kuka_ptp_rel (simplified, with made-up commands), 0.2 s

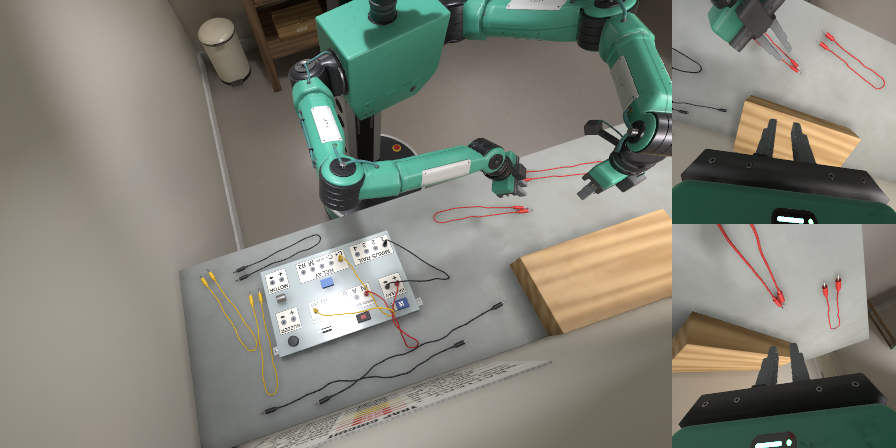R joints 103 16 -104 100 -108 41 -130, 609 136 151, 40 57 -72, -76 64 9, 18. L joints 114 21 -101 60 -70 99 -141, 722 162 295, 0 0 -100, 0 100 0, 22. Torso joints 553. Base. Camera 813 -467 1033, -38 10 -92, 46 88 -10

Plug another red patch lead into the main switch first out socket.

R: PTP_REL {A1 -2.50, A2 -4.07, A3 -1.80, A4 -4.15, A5 -2.91, A6 -2.16, A7 -3.77}
